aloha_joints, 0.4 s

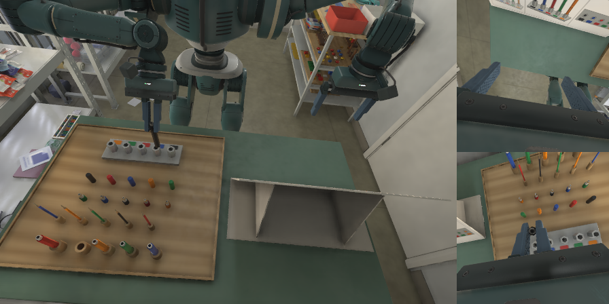R joints 95 34 -92 120 -121 87 -93, 476 -86 1000, 57 0 -82, 1 -100 0, 12. L joints -18 117 18 107 115 -81 24, 393 396 1043, 0 0 -100, 0 -100 0, 110. Torso joints 380. Base. Camera 842 98 1420, -60 3 -80, -7 99 9
[-0.315, 2.051, 0.320, 1.874, 2.000, -1.412, 0.421, 1.00, 1.654, 0.589, -1.601, 2.094, -2.104, 1.514, -1.626, 0.11, 0.380, 0.000, 0.000, 0.000]

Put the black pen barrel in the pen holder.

[-0.313, 2.052, 0.320, 1.873, 2.001, -1.414, 0.421, 1.00, 1.595, 0.523, -1.677, 2.186, -2.202, 1.546, -1.456, 0.00, 0.379, 0.000, 0.000, 0.000]
